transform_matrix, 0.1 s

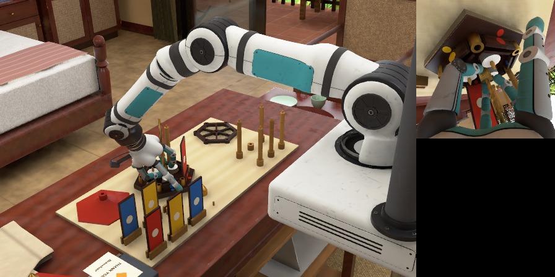R 692 -67 60, -4 -55 -83, -7 -83 55, 31, tips 0 -22 145, 100 -33 140, 16 18 146, -14 20 146, -97 -32 141. Base. Camera -240 844 875, 56 -67 -49, -78 -62 -4
matrix: 0.997 -0.069 -0.043 0.692 -0.081 -0.831 -0.550 -0.067 0.002 0.552 -0.834 0.060; gripper: 0.031; thumb: 0.000 -0.022 0.145; index: 0.100 -0.033 0.140; middle: 0.016 0.018 0.146; ring: -0.014 0.020 0.146; little: -0.097 -0.032 0.141
base: 0.000 0.000 0.000

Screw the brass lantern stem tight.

matrix: 0.998 0.058 0.035 0.690 0.068 -0.835 -0.546 -0.067 -0.003 0.547 -0.837 0.059; gripper: 0.032; thumb: 0.000 -0.023 0.146; index: 0.104 -0.034 0.137; middle: 0.016 0.019 0.146; little: -0.101 -0.032 0.139
